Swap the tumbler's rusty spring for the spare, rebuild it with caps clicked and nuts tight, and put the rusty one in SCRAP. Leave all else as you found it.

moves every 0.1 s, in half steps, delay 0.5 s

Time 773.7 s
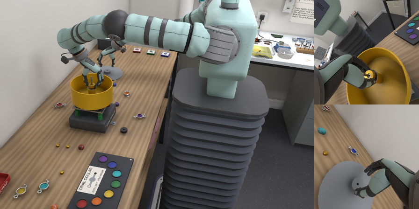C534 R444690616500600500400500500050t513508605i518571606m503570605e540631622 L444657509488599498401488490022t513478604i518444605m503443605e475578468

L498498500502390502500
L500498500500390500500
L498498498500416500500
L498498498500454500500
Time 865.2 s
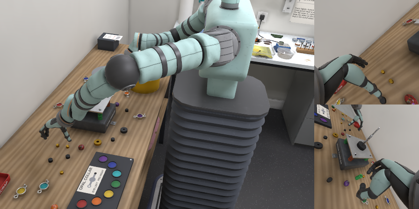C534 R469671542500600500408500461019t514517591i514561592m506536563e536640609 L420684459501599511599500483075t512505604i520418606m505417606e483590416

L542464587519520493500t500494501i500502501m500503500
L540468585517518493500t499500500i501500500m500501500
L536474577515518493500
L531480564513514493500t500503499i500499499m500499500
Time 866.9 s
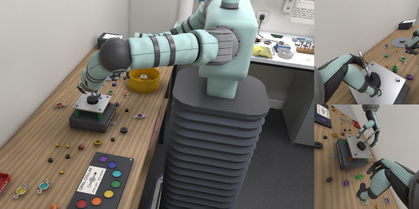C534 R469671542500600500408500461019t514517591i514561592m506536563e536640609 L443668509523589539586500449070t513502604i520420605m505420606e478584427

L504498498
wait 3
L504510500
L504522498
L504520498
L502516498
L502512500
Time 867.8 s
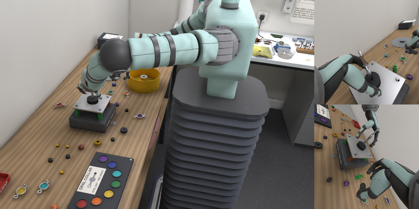C534 R469671542500600500408500461019t514517591i514561592m506536563e536640609 L443668509523589539586500449070t513502604i520420605m505420606e478584427

L502506500
L504502500
hold
L502498500
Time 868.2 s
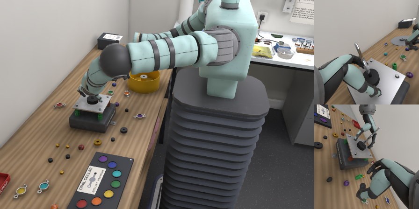C534 R469671542500600500408500461019t514517591i514561592m506536563e536640609 L444673508524589539586500449070t513502604i520420605m505420606e478588427

Lt500497500i500503500m500502500
Lt500495500i500506500m500505500
Lt500495500
Lt500495500i500506500m500505500
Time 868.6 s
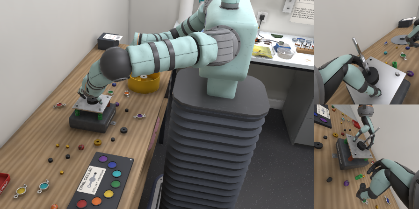C534 R469671542500600500408500461019t514517591i514561592m506536563e536640609 L444674508523589539586500449070t513502604i520420605m505420606e478590427

Lt500495500i500506500m500505500
Lt500495500i500505500m500505500
Lt500495500i500505500m500505500
Lt500495500i500505500m500505500
Lt500496500i501500500m500505500
Lt500496500i500499500m500505500
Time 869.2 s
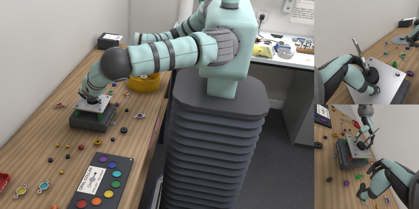C534 R469671542500600500408500461019t514517591i514561592m506536563e536640609 L443674508523589539586500449059t513497604i520426605m505424605e478590427

Lt500496500m500505500
Lt499500500i500501500m500501500
Lt501488498i499507499m500507498
Lt502476495i499513499m499513497
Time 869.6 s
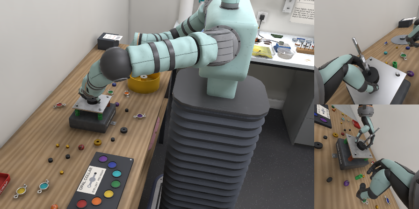C534 R469671542500600500408500461019t514517591i514561592m506536563e536640609 L443674508523589539586500449048t513491604i520431605m506430605e478590427

Lt503467490i499517497m499518494
Lm499517495
Lt503467490i498518497m500519495
hold
Lt503474493i499515498m500515496
L504496500t503473493m499515496
L504492500t503470491i498516497m499517495
L504486500t503467489i498518497m499518495
L504480500
L504478500t504467489
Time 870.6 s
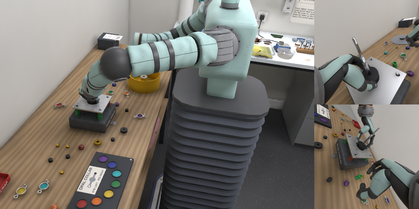C534 R469671542500600500408500461019t514517591i514561592m506536563e536640609 L443675508523589539586500449041t513486604i520433605m506433605e478590427

L502476500
L502474498
L504478498500502500500
L502482498
L497488484
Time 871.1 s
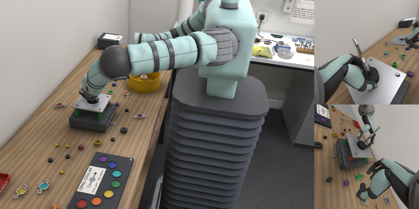C534 R469671542500600500408500461019t514517591i514561592m506536563e536640609 L443673508523589539586500449040t512486604i520433605m505433605e478589427

L495492466
L492496445
L491496433
L491494435
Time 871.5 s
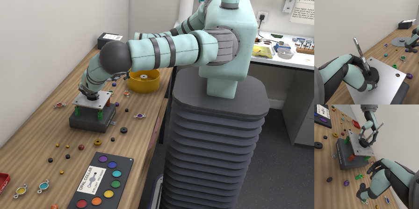C534 R469671542500600500408500461019t514517591i514561592m506536563e536640609 L444669508524589539586500448040t512486604i520433605m505433605e478585427

L492494447
L495496464
L498496476
L499496484
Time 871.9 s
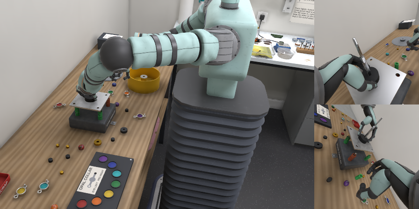C534 R469671543500600500408500461019t514517591i514561592m506536563e536640609 L442668501524589539585500448040t512486604i520433605m505433605e479581423

L499496488
L500494494
hold
hold
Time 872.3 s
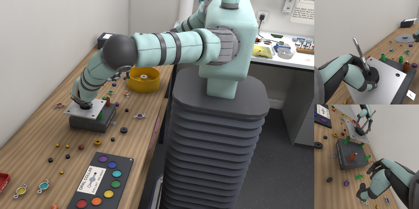C534 R469671542500600500408500461019t514517591i514561592m506536563e536640609 L440668489524589539585500448040t512486604i520433605m505433605e481578419

hold
hold
hold
hold
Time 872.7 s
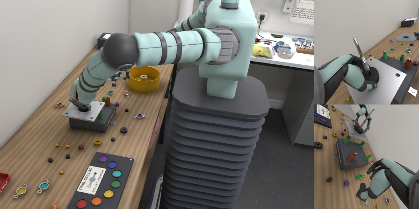C534 R469671542500600500408500461019t514517591i514561592m506536563e536640609 L439668486524589539585500448040t512486604i520433605m505433605e482577419

hold
Rt500500501i500501502
Rt500496507i500506508m499501510
Rt500486513i502517513m499509527
Rt499477511i503521510m499534539
Rt499477505i506519503m501550530
Ri503508500m501542514 Lt505467489i498518496
Ri503504499m501524502
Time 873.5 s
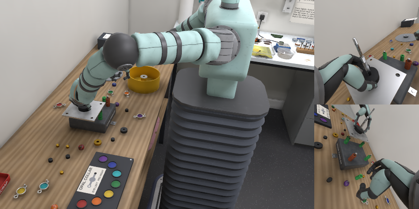C534 R469671542500600500408500461019t514517591i514562592m506536563e536640609 L439668486524589539585500448040t512486604i520433605m505433605e482577419

hold
hold
hold
R495498484t500505501i500491501m500494500
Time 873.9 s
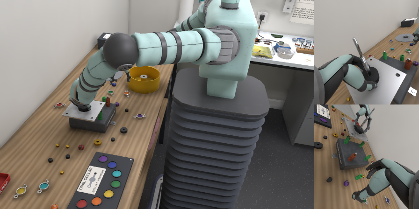C534 R469671542500600500408500461067t513496604i517585605m505566603e536640609 L439668486524589539585500448040t512486604i520433605m505433605e482577419

R485500463t500511501i500485501m500489500
R474502444t499514501i500486501m500488500
R469504432500502500500t499513500i500488500m500488500
R471502434t500512500i500488500m500488500
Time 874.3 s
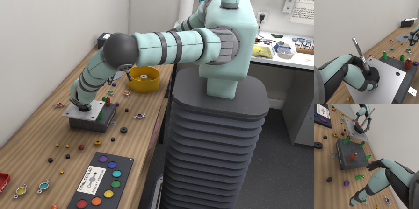C534 R469671542500600500408500461081t513489603i520589604m505589605e536640609 L439668486524589539585500448040t514486605i520433605m505434605e482577419

R476500444t500512500i500489500m500488500
R485500459t500511500i500495500m500489500 L504494502
R490498473t500504500i500497500m500495500
R495498486t500503500i500498500m500496500 Lt502466489
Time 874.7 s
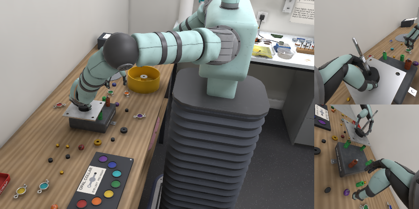C534 R464672533500600500408500461062t513502605i520574605m505578605e531641603 L439668486524589539585500448040t514486605i520433605m505434605e482577419

R497498490t500502499i500497499m500498499
Rt501514497i499492499m500492498
R502496500t500503500i500499500m500498500
Rt500498501i500502501m500502501
